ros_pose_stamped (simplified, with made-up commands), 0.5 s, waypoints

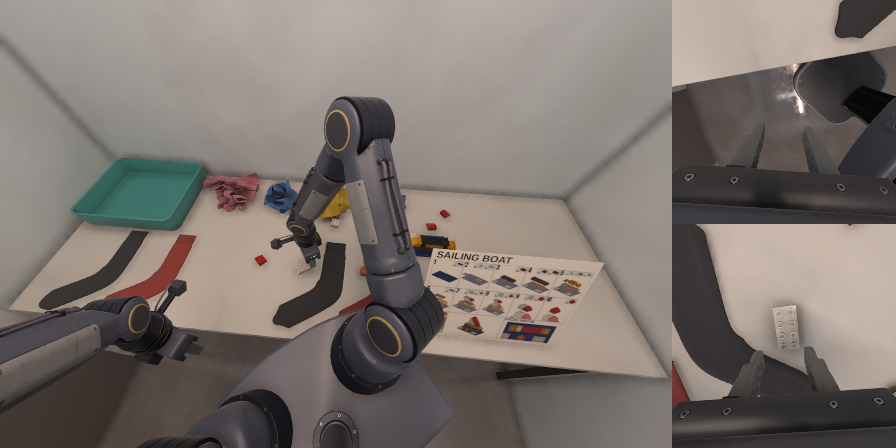R 402 -167 74, 0 0 -100, 99 -12 0, 46. L 293 199 201, 0 0 -100, -80 -60 0, 44. Base. Head -33 55. Camera 34 -39 811, 49 -31 -82, -54 -84 0
right_pose: {position: {x: 0.4021, y: -0.1669, z: 0.0739}, orientation: {x: 0.748, y: 0.664, z: 0.000, w: 0.001}}
right_gripper: {position: 0.0459}
left_pose: {position: {x: 0.2933, y: 0.1987, z: 0.2012}, orientation: {x: -0.896, y: 0.445, z: 0.000, w: 0.001}}
left_gripper: {position: 0.0439}
base: {forward: 0.0000, left: 0.0000, turn_left: 0.000}
head: {pan: -0.568, tilt: 0.954}

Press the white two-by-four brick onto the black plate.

right_pose: {position: {x: 0.4108, y: -0.1476, z: 0.0511}, orientation: {x: 0.736, y: 0.677, z: -0.001, w: 0.000}}
left_pose: {position: {x: 0.2932, y: 0.1987, z: 0.2011}, orientation: {x: -0.896, y: 0.445, z: 0.001, w: 0.001}}
base: {forward: 0.0000, left: -0.0001, turn_left: 0.000}
head: {pan: -0.567, tilt: 0.954}
